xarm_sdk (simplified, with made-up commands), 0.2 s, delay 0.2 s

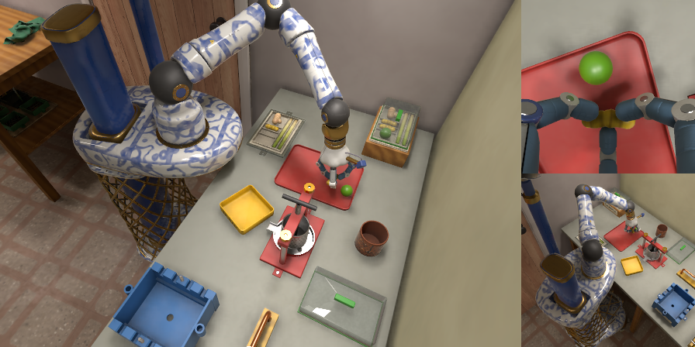R 541 7 49, 17 -12 -98, -88 -46 -9, 21, tips 0 -19 132, 15 8 132, -16 9 133. Base. Camera 446 -669 882, -13 61 -78, 98 21 0
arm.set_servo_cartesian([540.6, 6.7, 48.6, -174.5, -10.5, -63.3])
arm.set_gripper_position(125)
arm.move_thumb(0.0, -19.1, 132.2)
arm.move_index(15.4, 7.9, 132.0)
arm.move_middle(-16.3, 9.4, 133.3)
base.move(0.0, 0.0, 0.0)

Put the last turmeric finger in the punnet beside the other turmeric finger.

arm.set_servo_cartesian([477.8, 59.4, 78.5, -178.2, -8.2, -34.4])
arm.set_gripper_position(36)
arm.move_thumb(0.0, -18.1, 131.3)
arm.move_index(12.6, 8.6, 130.9)
arm.move_middle(-11.9, 5.9, 129.9)
base.move(-0.1, 0.1, 0.0)
